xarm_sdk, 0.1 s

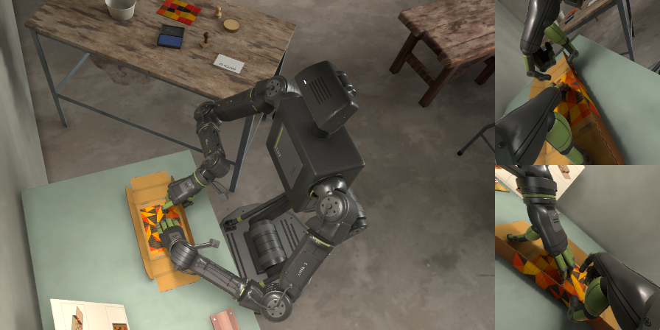R 436 -28 53, 22 5 -97, 96 15 23, 32, tips 14 16 109, 15 82 113, 6 43 74, -10 40 66, -21 39 59. L 458 77 -3, 3 -1 -100, -3 100 -1, 96, tips 15 36 106, 21 -130 107, 2 -131 108, -13 -131 105, -31 -125 84. Base. Camera 601 602 1371, -29 -47 -83, -94 32 15
right.set_servo_cartesian([435.5, -27.7, 53.4, 166.8, -0.7, 99.1])
right.set_gripper_position(280)
right.move_thumb(14.0, 16.0, 109.0)
right.move_index(15.4, 82.1, 113.3)
right.move_middle(6.4, 43.4, 74.0)
right.move_ring(-10.0, 40.0, 66.0)
right.move_little(-21.3, 38.9, 59.2)
left.set_servo_cartesian([457.7, 76.6, -3.3, -179.3, 1.5, -178.4])
left.set_gripper_position(850)
left.move_thumb(15.4, 36.5, 106.1)
left.move_index(20.8, -129.9, 107.2)
left.move_middle(2.4, -131.2, 107.9)
left.move_ring(-12.7, -130.5, 104.7)
left.move_little(-30.6, -124.9, 83.5)
base.move(0.0, 0.0, 0.0)

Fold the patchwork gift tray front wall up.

right.set_servo_cartesian([456.8, -30.3, 50.4, 166.4, -0.6, 95.9])
right.set_gripper_position(272)
right.move_thumb(14.6, 16.6, 111.1)
right.move_middle(5.5, 42.8, 74.3)
right.move_ring(-10.1, 40.1, 66.5)
right.move_little(-21.0, 38.8, 59.0)
left.set_servo_cartesian([451.2, 80.9, -20.2, -183.9, 0.0, -179.8])
left.move_thumb(14.9, 35.5, 107.1)
left.move_index(20.7, -129.9, 107.2)
left.move_middle(11.3, -113.2, 116.4)
left.move_ring(-12.6, -130.6, 104.6)
left.move_little(-30.4, -125.1, 83.6)
base.move(-0.2, -0.1, 0.0)
